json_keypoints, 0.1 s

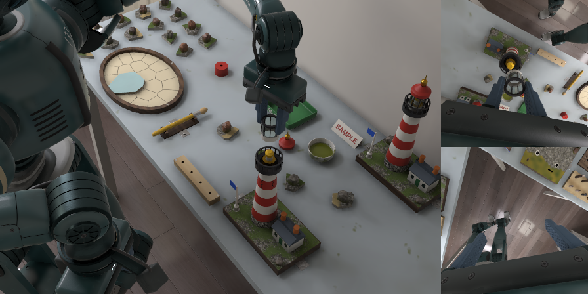R 347 -333 1176, 0 0 -100, 0 -100 0, 110. L 476 127 1106, 0 0 -100, -89 46 0, 35. Base. Camera 583 -626 1850, -18 66 -73, 97 26 -1
{"right": {"points": [346.9, -332.8, 1296.0, 346.9, -267.8, 1176.1, 346.9, -397.8, 1176.0]}, "left": {"points": [475.9, 126.9, 1225.8, 451.2, 139.8, 1105.8, 500.0, 114.3, 1105.7]}, "base": [0.0, 0.0, 0.000]}

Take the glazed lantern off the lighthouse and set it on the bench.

{"right": {"points": [347.0, -332.5, 1295.9, 347.0, -267.5, 1175.9, 347.0, -397.5, 1175.9]}, "left": {"points": [466.8, 157.5, 1208.7, 441.3, 166.9, 1088.9, 491.1, 150.5, 1088.5]}, "base": [-0.1, -0.2, 0.000]}
